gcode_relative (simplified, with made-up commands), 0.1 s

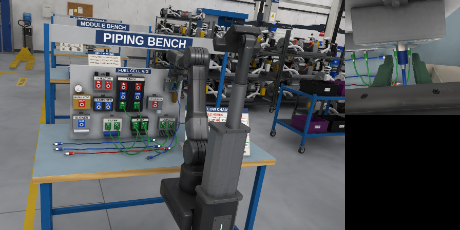R 685 -94 361, 39 0 -92, 1 -100 0, 30. Base. Camera -1044 588 753, 89 -35 -30, -34 -94 11

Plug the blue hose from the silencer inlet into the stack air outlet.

G91 G1 X-16.0 Y4.2 Z-0.7 A0.0 B0.3 C3.3 S33.3
